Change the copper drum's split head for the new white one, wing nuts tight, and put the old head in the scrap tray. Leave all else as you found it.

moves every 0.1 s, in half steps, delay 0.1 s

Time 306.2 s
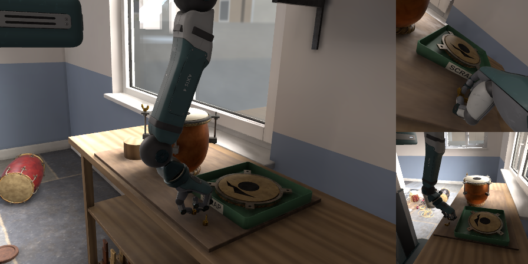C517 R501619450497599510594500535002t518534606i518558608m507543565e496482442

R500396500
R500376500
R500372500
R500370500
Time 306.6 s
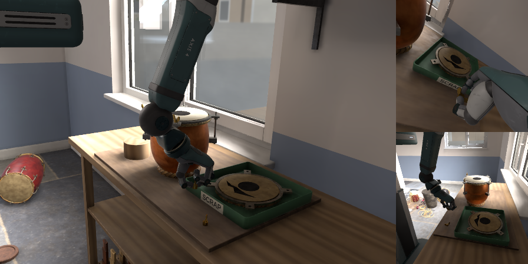C517 R501597450497599510594500534002t518534606i518558608m507544563e498464442

R501372502
R503374509
R506380521499496502500
R514402548500490500500
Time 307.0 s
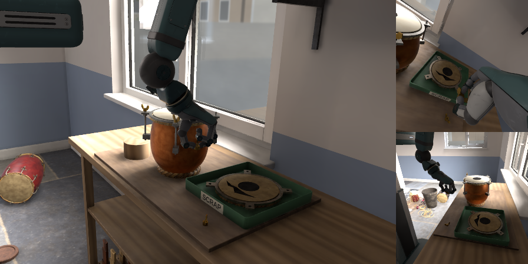C517 R502567452496599510593500535002t518534606i518558608m507544563e491428440

R522430578500484500500
R523462601500480500500
R522486613500478500500
R515500615500478500500
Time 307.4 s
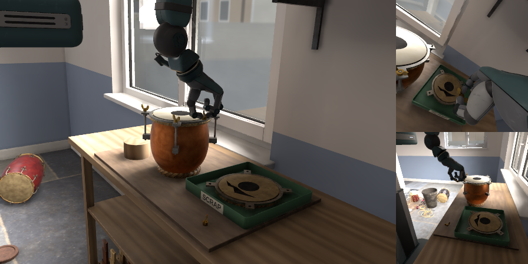C517 R506558467495599509589500546002t518534606i518558608m507544563e483418443

R508504616500480500500
R501504618502480501500
R495502618500480500500
R487502615500480500500
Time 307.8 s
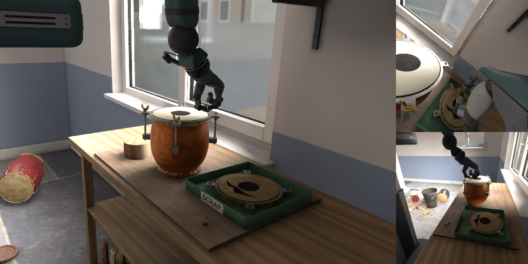C517 R508559492494599508581500559002t518534606i518558608m507544563e477420452

R483504616502482501500
R477504614502482501500
R472502613502482499500
R466502611501482498500
